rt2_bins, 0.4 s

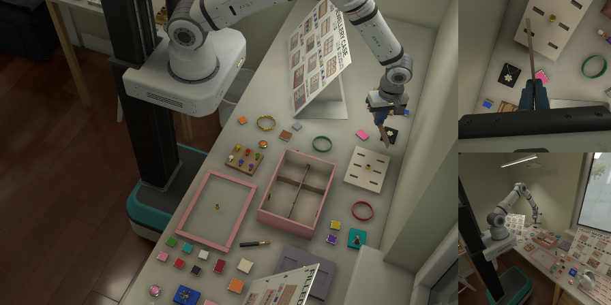R 653 101 123, -1 1 -100, -86 -52 0, 3. Base. Camera 608 -993 1279, -24 55 -80, 92 39 0

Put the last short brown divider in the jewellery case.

0 100 44 123 128 129 175 255 128 128 128
